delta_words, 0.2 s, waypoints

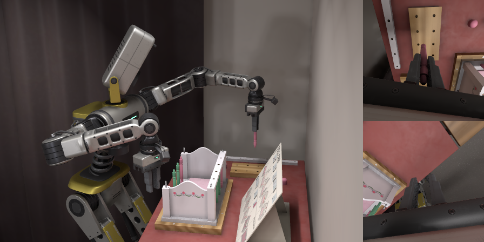R -113 670 1326, 0 100 1, -68 1 -73, 21. L 312 728 1993, 1 100 1, -45 1 -89, 12. Base. Camera 951, -1 32 95, 100 3 0

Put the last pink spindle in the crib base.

R right 0 L left 29 up 35 near 28 tipaway 0 close 12 B500500500
